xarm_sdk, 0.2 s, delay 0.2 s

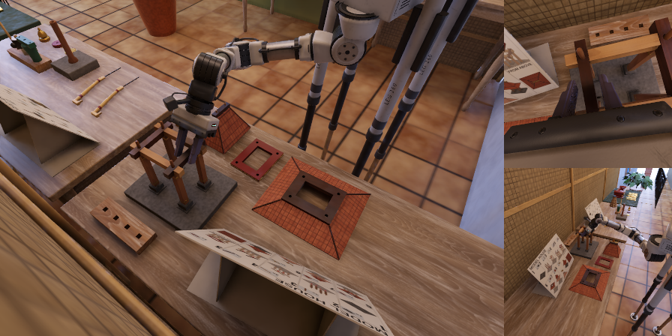R 841 -56 213, 57 14 -81, 24 -97 0, 36. Base. Camera 1051 418 776, -43 -45 -78, -73 69 0
arm.set_servo_cartesian([841.3, -56.0, 213.2, 179.8, -36.1, 14.1])
arm.set_gripper_position(278)
base.move(0.0, 0.0, 0.0)

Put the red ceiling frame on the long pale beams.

arm.set_servo_cartesian([821.7, -58.5, 237.0, 179.8, -36.1, 12.2])
base.move(-0.1, 0.0, 0.0)
